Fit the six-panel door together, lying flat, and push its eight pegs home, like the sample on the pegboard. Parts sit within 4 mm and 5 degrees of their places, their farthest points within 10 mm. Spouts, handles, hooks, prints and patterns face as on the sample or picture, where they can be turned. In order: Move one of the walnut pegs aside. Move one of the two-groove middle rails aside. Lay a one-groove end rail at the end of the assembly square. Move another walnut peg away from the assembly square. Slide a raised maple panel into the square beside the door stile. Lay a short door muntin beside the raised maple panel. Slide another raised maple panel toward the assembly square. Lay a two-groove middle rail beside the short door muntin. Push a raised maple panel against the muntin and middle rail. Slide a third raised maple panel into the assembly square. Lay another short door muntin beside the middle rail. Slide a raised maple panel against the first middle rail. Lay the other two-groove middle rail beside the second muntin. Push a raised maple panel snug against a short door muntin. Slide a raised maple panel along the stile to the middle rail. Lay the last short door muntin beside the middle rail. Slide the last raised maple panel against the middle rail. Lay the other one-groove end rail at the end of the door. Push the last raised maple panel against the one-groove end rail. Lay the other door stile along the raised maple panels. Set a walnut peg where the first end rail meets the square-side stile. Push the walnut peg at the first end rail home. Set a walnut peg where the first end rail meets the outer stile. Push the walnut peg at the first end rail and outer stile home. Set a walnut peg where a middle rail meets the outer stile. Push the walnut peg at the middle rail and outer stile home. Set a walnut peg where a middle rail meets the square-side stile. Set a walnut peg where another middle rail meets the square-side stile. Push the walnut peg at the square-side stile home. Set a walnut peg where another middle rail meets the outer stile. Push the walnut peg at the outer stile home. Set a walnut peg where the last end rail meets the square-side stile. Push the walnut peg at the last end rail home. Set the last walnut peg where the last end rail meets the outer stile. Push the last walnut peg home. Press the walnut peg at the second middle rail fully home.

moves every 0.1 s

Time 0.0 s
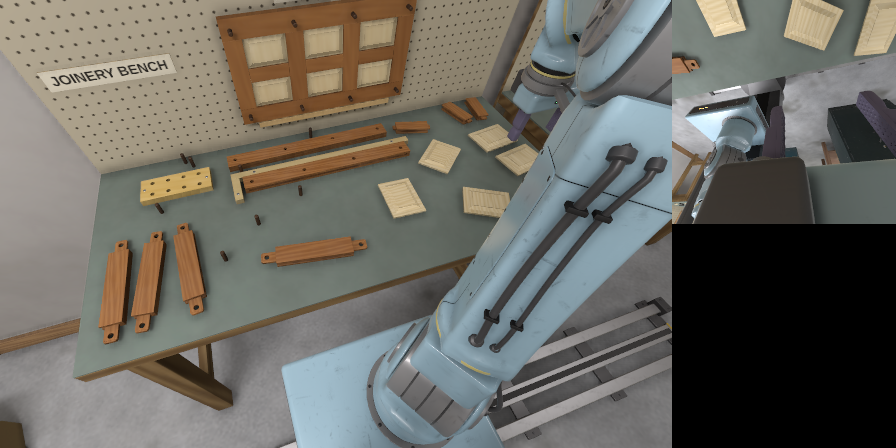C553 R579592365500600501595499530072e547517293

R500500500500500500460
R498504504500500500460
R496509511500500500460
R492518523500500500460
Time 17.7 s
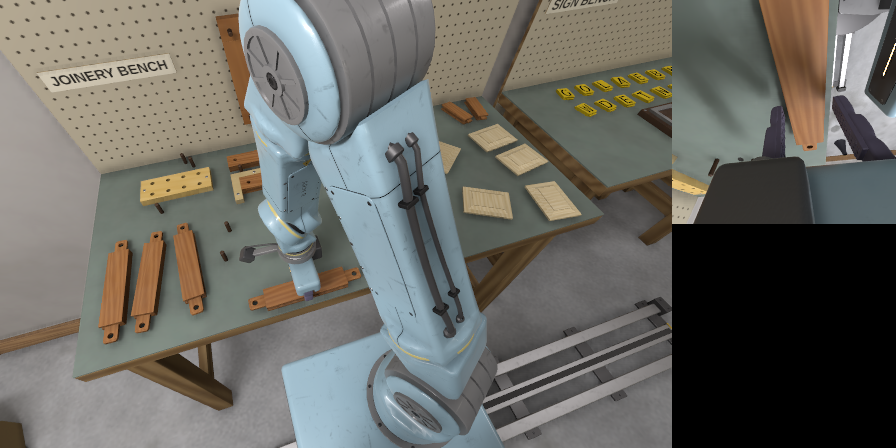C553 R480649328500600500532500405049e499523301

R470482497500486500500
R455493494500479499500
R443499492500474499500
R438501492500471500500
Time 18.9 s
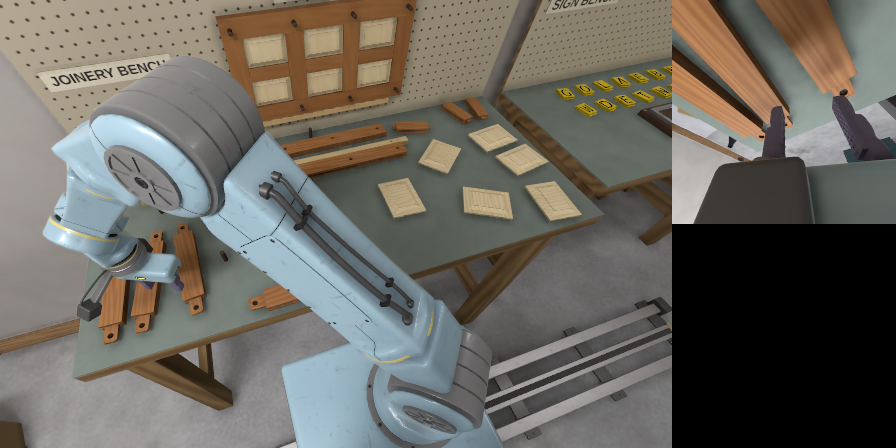C553 R406644319500600501600500496049e467542300

R441504492500475500500
R446507493500480500500
R459510494500488501500
R475510497500495501500
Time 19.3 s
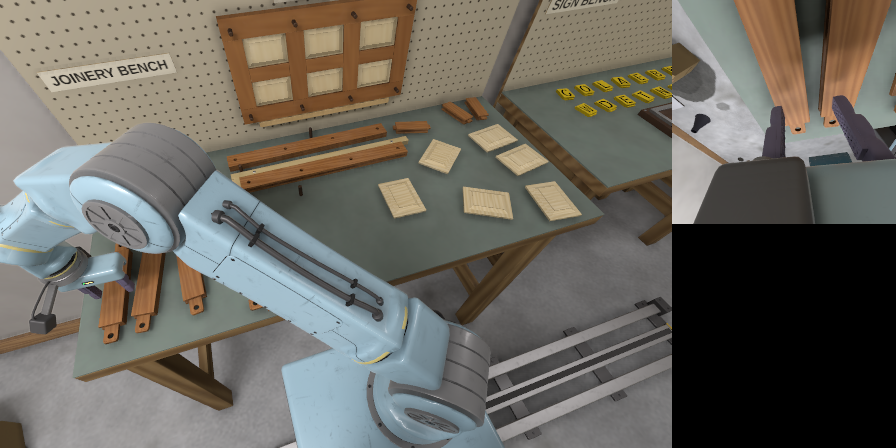C553 R385646316500600500597500525048e454558301

R489506499
R497502500
hold
hold
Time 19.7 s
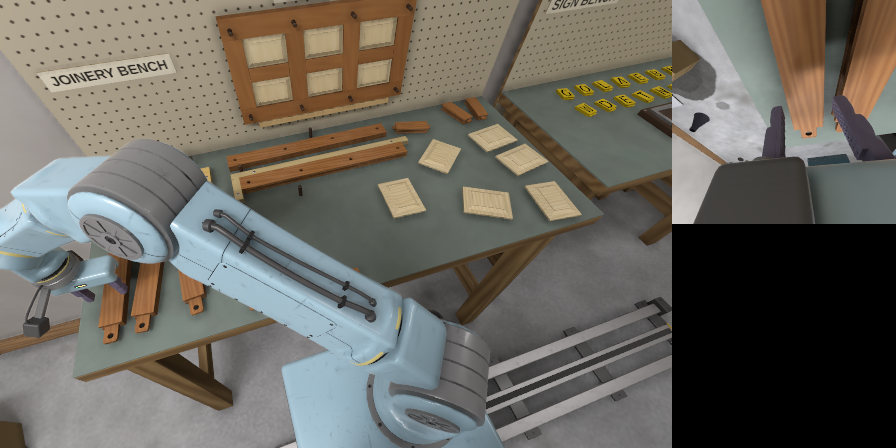C553 R380648315500600501596500528049e451561301

R500508500
R501515500
R501518500
R502516500
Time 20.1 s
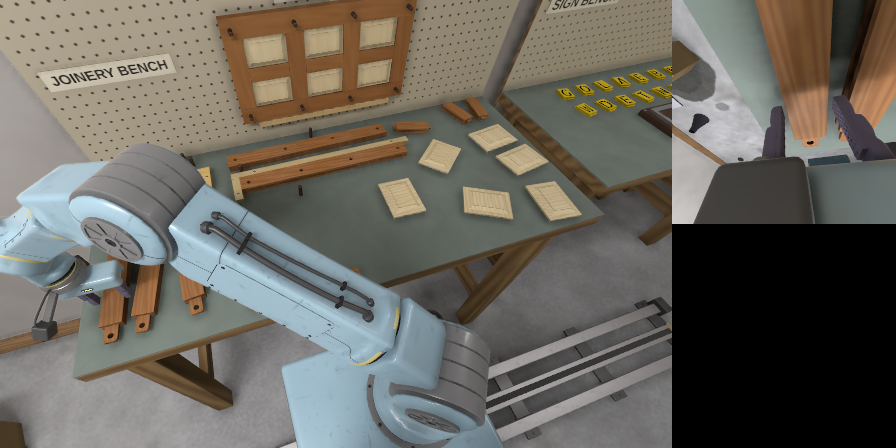C553 R380653315500600500596500527049e450563301

R501511501
hold
R500500500
hold
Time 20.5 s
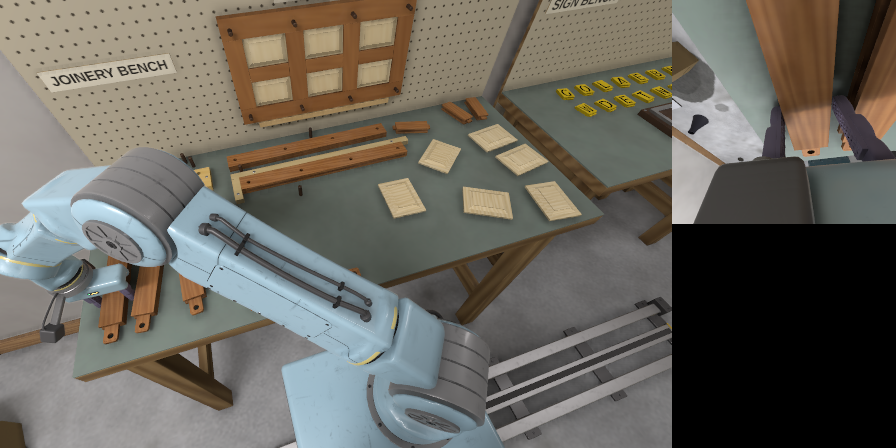C553 R380656315500600501596500527049e450564302

R500500500500500500460
R500500500500500500460
R500500500500500500460
R500500500500500500490
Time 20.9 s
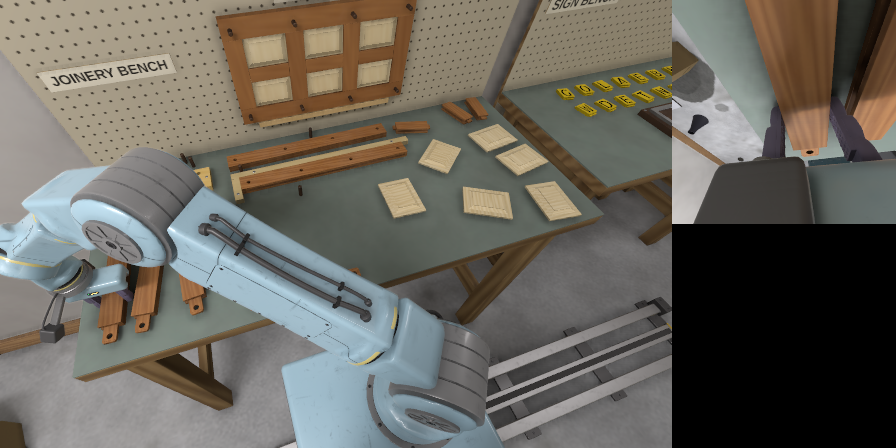C553 R380656315500600501596500527042e450564302

R500500500500500500490
R500500500500500500490
hold
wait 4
R500491500
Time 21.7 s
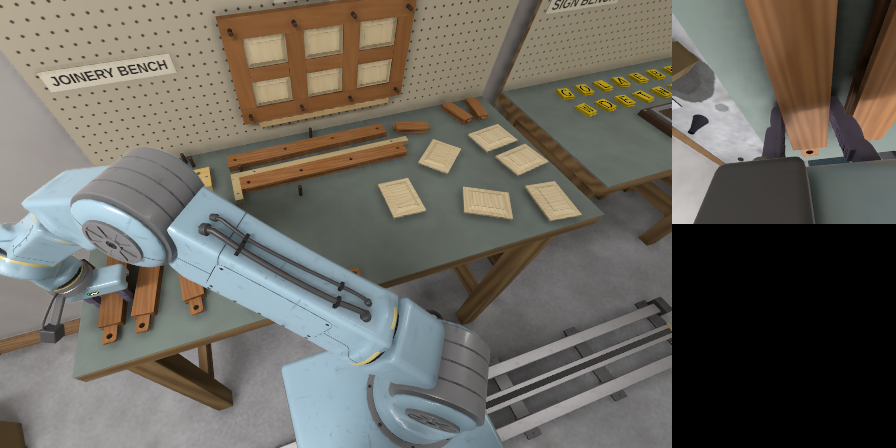C553 R380656315500600501596500527041e450564302

R501482500e507491503
R505475503e511485504
R512474508e515480504
R526481515500499500500e521476508
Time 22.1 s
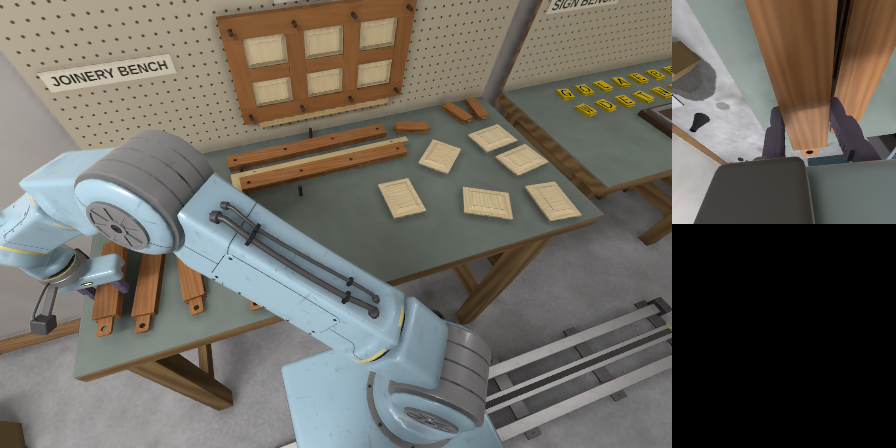C553 R383647317499600501596500527041e454558303

R539492521e526475512
R546498526
R549499527
R551499529500499500500
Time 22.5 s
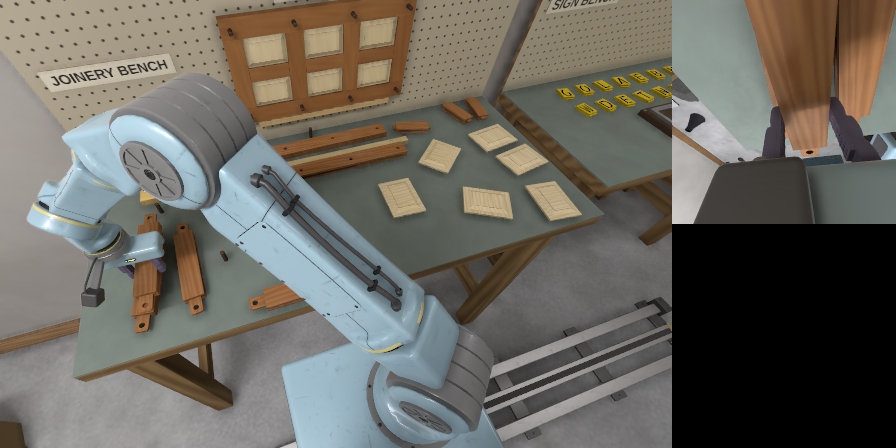C553 R402645328499600501596501528041e467547309

R551500529
R550500528
R550499528500499499500
R550499528
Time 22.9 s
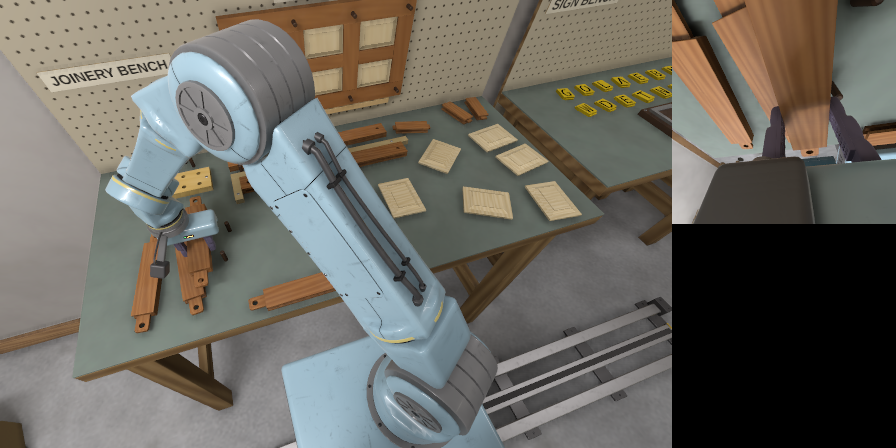C553 R425645340499600500596501530041e480539315

R550500528500499500500
R547503526
R541506523
R530509517
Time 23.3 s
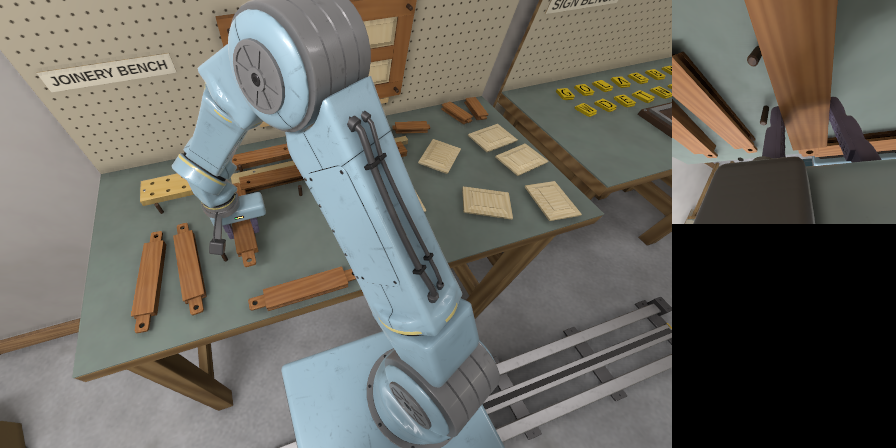C553 R445646351499600500595501530041e492535320

R518508511
R508505505
hold
hold
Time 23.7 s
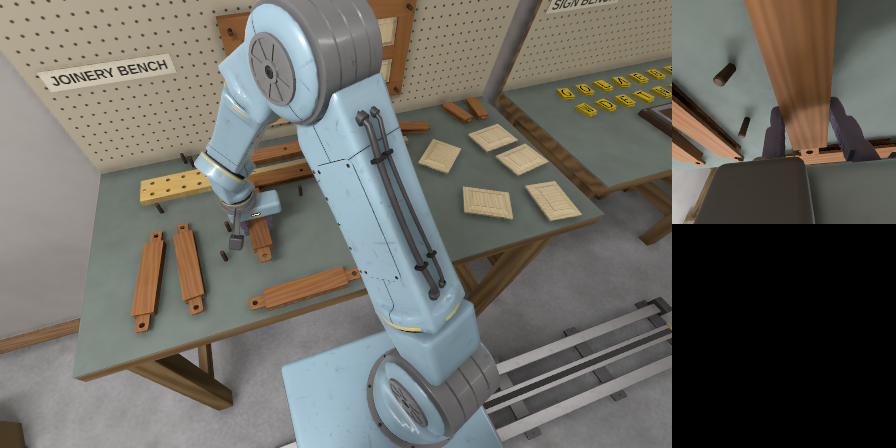C553 R450648354499600500595501530041e494536322

hold
R499508500
R499516500
R499519500
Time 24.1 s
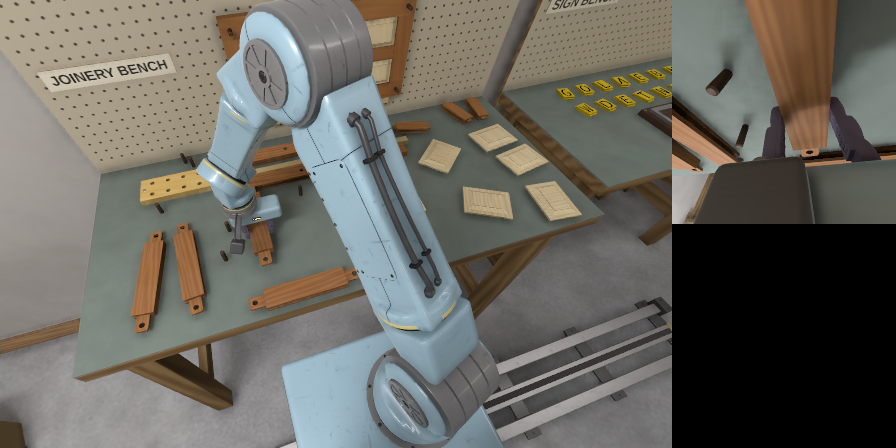C553 R450653354499600500595501530041e492537324

R500517500
R500511500
hold
hold
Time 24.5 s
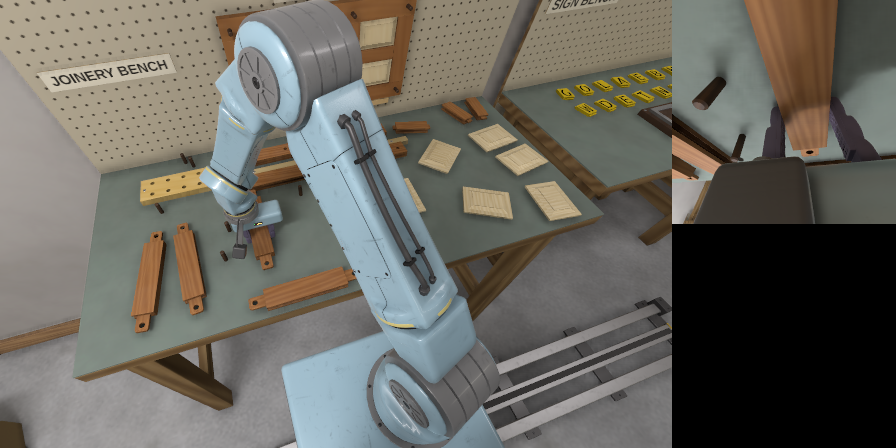C553 R450656354499600500595501530041e490540326

R498501506
R497501511
R497501512
R496501514
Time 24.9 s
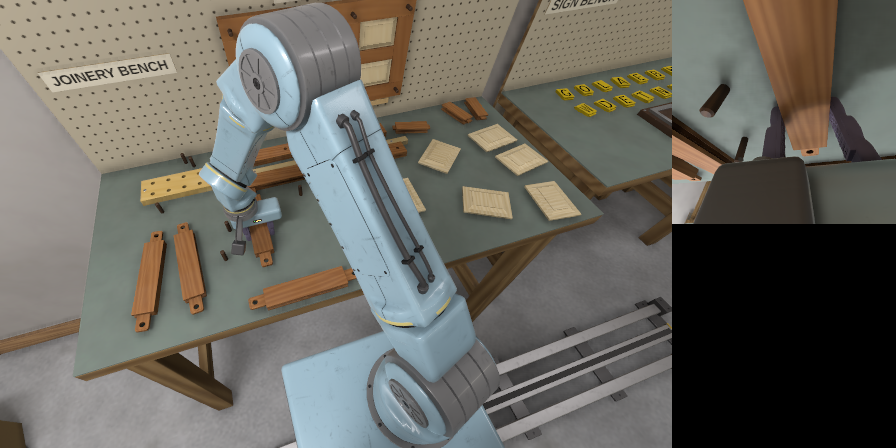C553 R449656356500600499595500530042e489541328

R495501517501499500500
R494501520
R494501519
hold
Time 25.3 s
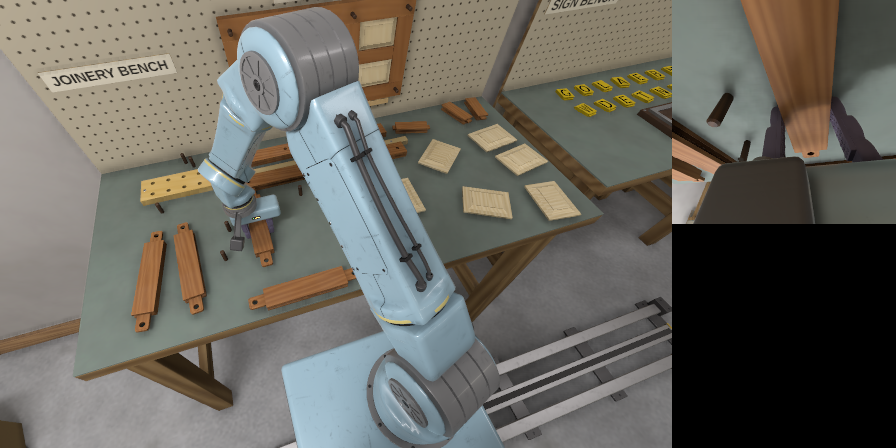C553 R449657358501600498596500529042e489542329

R496500514
hold
R496500513503498502510
R497501507503498502509
R500501500
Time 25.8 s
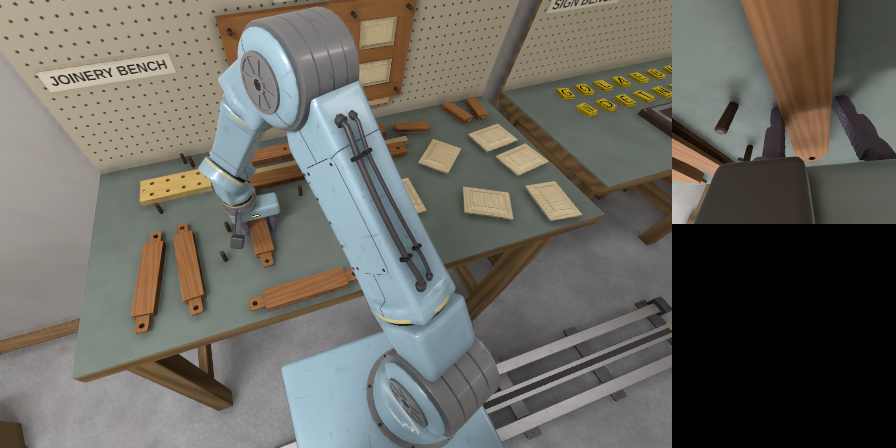C553 R448657359500600500595500530050e489542328

R503500491
hold
hold
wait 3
R500500500500500500460
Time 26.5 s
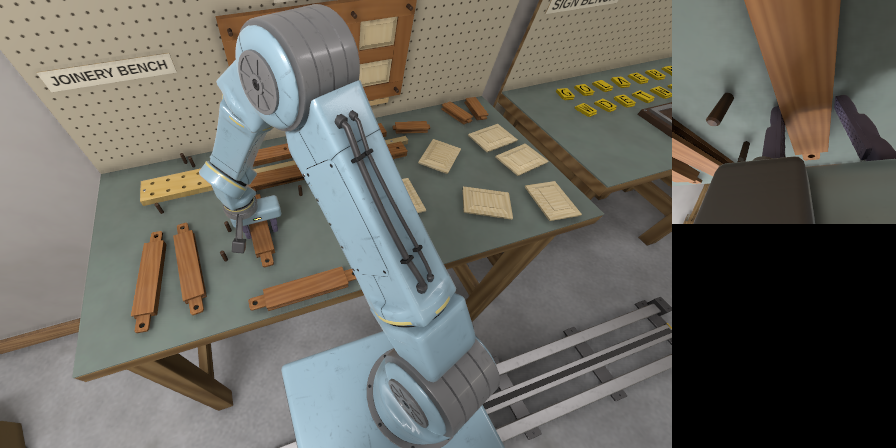C553 R449657358499600501595500531051e489541327

R500500500500500500460
R500500500500500500460
R500500500500500500460
R499500500500500500490
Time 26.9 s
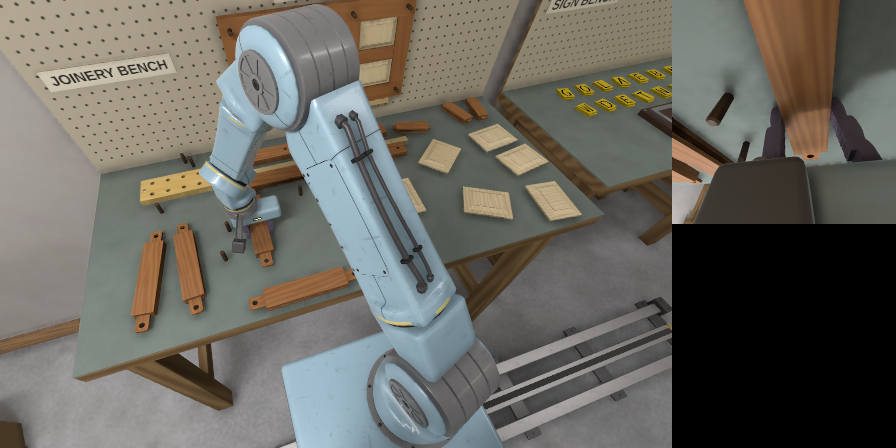C553 R449657358499600501595500531042e489541327

R499500500500500500490
R500500500500500500490
hold
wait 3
R501499496
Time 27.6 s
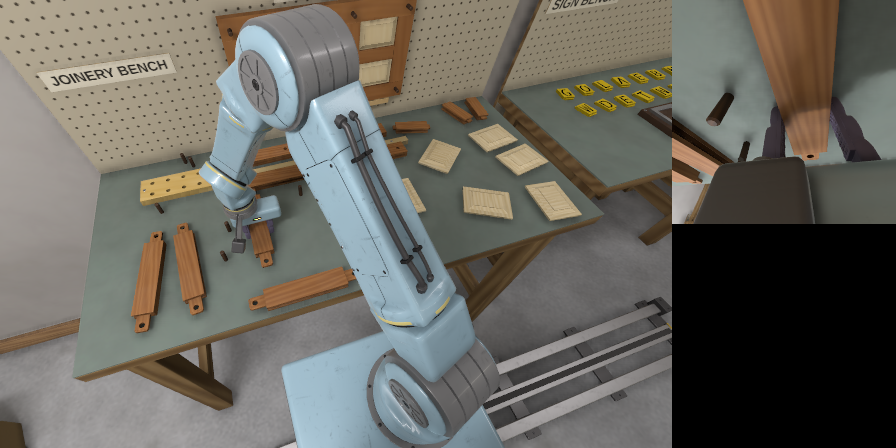C553 R449657358499600501595500531041e489541327

R502498492
R502490494
R500481498
R500472500501497500500
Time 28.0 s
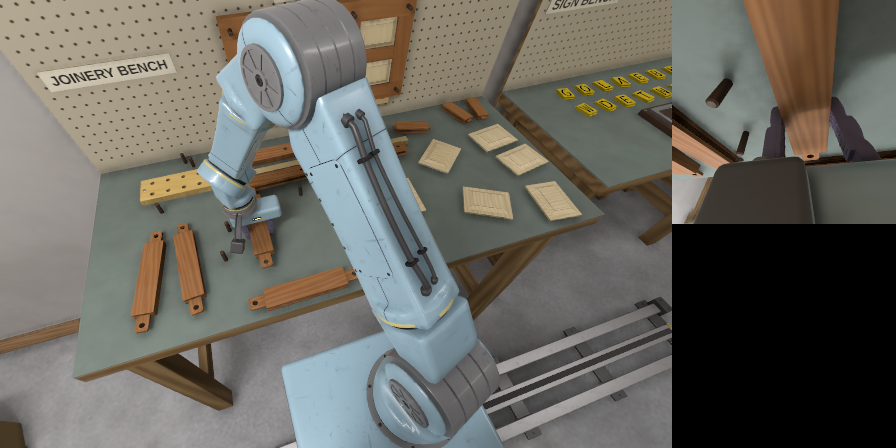C553 R450653355500600500595500530041e491538325

R500467501501493500500
R501476503500484500500
R502489505500476500500
R502497505500471500500
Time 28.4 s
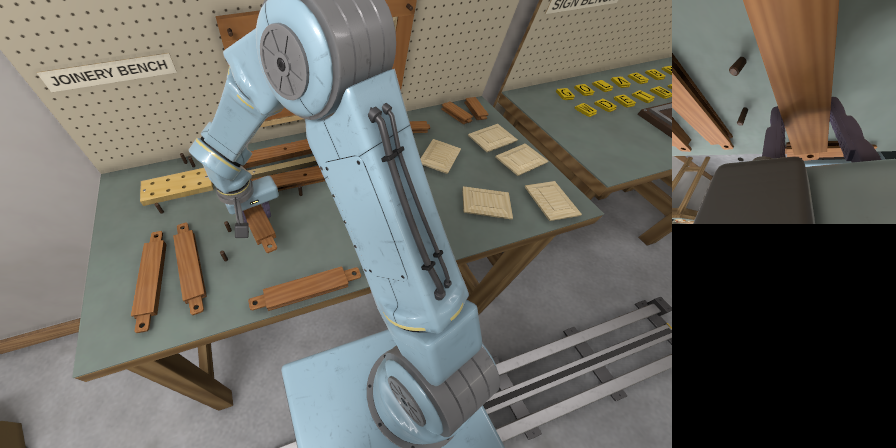C553 R450643357500600501586500551041e497534322

R502499504500469500500
R502501505500469500500e511504514
R502501506500469500500e512504514
R503500506500469500500e510504511
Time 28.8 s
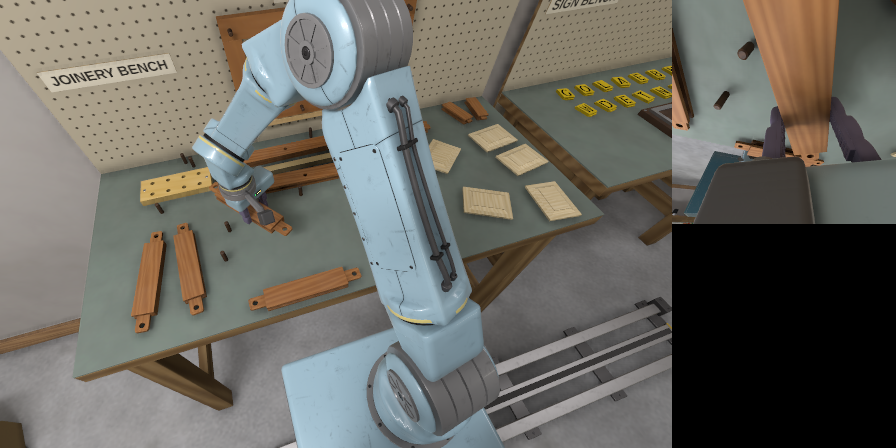C553 R451643359500600501553500585041e501536327

R502500505499468500500e509504510
R502500505500469500500
R503500505500469501500
R503500504500468500500
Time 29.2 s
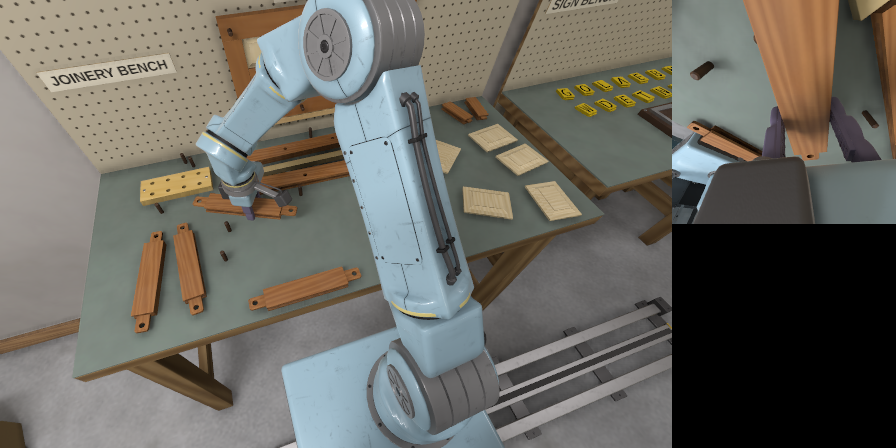C553 R452643361500600500507500600041e505537332

R503500505500468500500
R502500505500468500500
R502500506500469500500
R502500506500469500500
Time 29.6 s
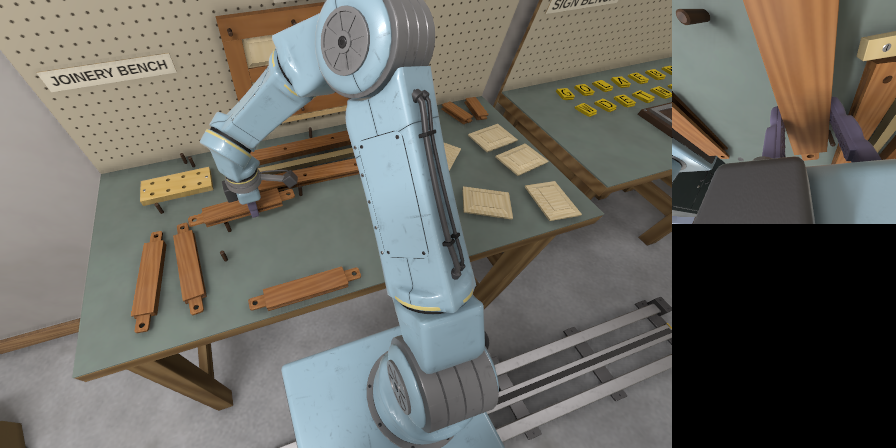C553 R453643363500600500460500591041e509539336

R502500505500469501500
R503500505500468501500
R503500505500468500500
R502500505500469500500
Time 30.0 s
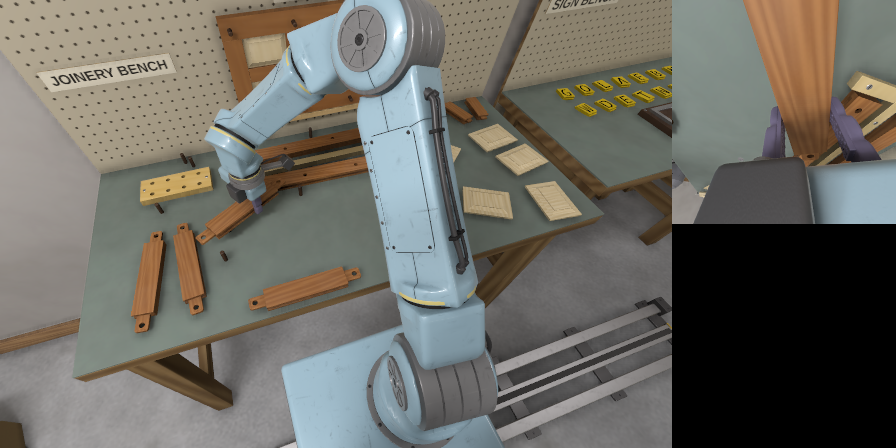C553 R454643366500600500422500562041e513541339

R502500505500469500500
R502500505500469500500
R503500505500468500500
R503500505500468500500
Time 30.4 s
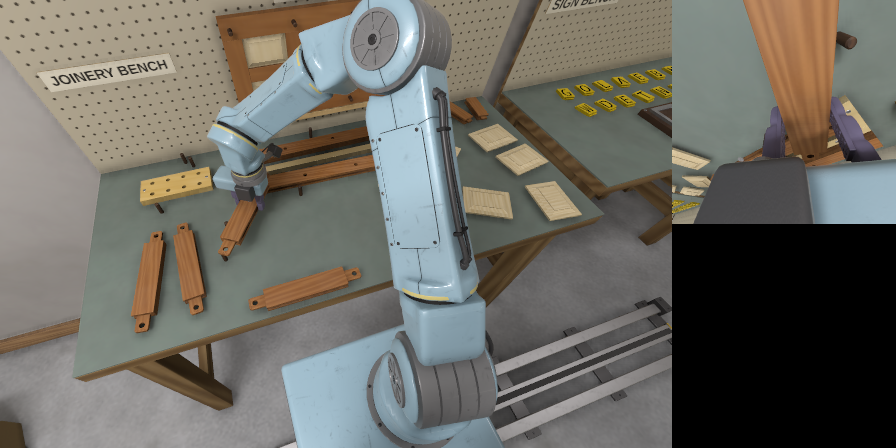C553 R455643368500600500402500519041e516544343

R502500506500469500500
R502504505500471500500
R502508504500475500500e507511512
R501514503499485500500e503512512
